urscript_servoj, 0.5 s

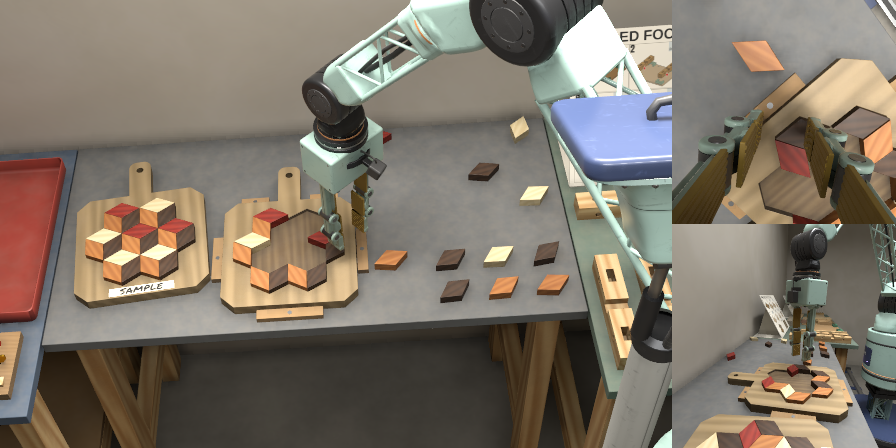R joints -46 37 103 0 40 5, 565 552 879, 1 1 -100, -65 76 0, 46. Torso joints 23. Base. Camera -634 521 2285, 65 3 -76, -3 -100 -6
servoj([-0.8008, 0.6410, 1.7915, 0.0016, 0.6980, 0.0867])
rq_move(188)
set_torso([0.023])
set_base([0.000, 0.000, 0.0000])

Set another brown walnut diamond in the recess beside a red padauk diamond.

servoj([-0.7737, 0.5724, 1.9461, -0.0035, 0.6246, 0.4482])
set_base([0.000, 0.000, -0.0001])
